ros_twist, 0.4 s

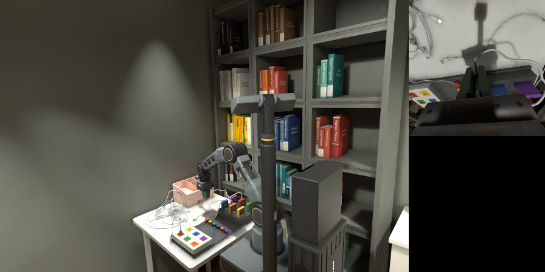R 559 -75 118, 0 0 -100, -1 -100 0, 10. Base. Camera -495 832 762, 74 -65 -18, -67 -74 -6

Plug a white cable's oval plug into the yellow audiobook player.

twist: {linear: {x: -0.001, y: 0.001, z: -0.001}, angular: {x: 0.00, y: 0.00, z: 0.00}}
gripper: {position: 0.000}
cmd_vel: {linear: {x: 0.000, y: 0.000}, angular: {z: 0.000}}
